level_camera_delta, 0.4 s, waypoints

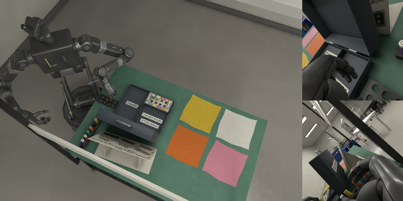R -742 1574 673, 92 0 39, 39 0 -92, 36, tips 15 21 124, 24 72 125, 6 72 125, -10 40 66, -21 39 60. L -326 1640 851, 0 100 0, -58 0 82, 38, tips 15 -20 125, 23 -73 126, 6 -74 125, -10 -40 66, -21 -39 59. Base. Camera 2564, -1 90 45, 100 1 0

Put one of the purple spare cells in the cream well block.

R499500499500500500499t500500500i500500500m500500500r500500500l500500500 L433510423500488501501t500500500i500500500m500500500r500500500l499500500 B500500500
